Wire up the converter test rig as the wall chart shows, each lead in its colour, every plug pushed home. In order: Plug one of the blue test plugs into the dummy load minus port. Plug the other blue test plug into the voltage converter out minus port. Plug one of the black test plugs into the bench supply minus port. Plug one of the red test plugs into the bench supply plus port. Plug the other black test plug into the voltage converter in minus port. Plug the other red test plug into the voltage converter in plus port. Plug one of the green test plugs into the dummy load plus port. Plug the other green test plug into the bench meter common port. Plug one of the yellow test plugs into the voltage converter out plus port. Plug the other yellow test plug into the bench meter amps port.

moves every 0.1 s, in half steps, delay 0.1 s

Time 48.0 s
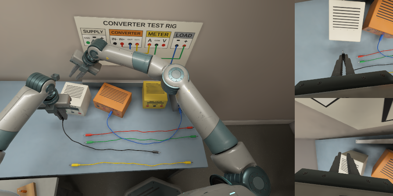C559 R424696392442581504581558488023e542639355 L421706338500600499600500505010e397645257

R504620498 L503576514501530498500e506540516
R502618494 L504566512502518501500e506546516
R502594490e488552496 L502558511e505546513
R502566487e492540497 L504548508502502501500
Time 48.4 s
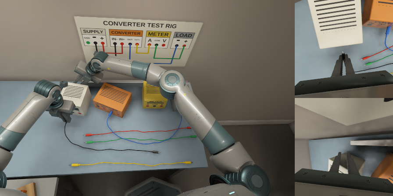C559 R424716392442581504581558488023e541650356 L421720341500600499599500488010e398652259

R502532490 L504530505
R503514492
R504500498499500502500
hold
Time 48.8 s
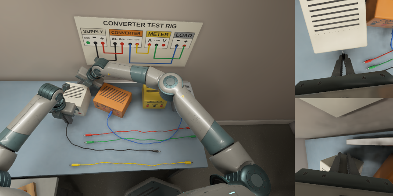C559 R423722391442581504581558488023e541654356 L422725342500600500599500488010e398657260

hold
hold
hold
hold
R502496497
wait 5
R503496495 L503496509
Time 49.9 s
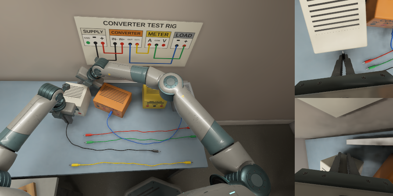C559 R423722391442581504580558488023e541654356 L422725342500600500599500488010e398657260

R505496493 L506496519
L506496526
R506498492 L507498525
L506496523
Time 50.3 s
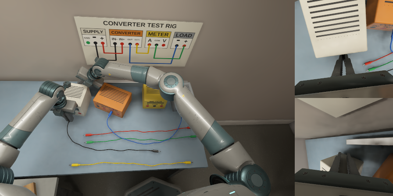C559 R424722391442581504580558488023e542654356 L422725345500600500599500488010e399657262

R502498490 L505496521503500499500
R500498486497498501500 L505496521
R498498479 L507494525506500499500
R495500472496496499500 L508494530507500500500
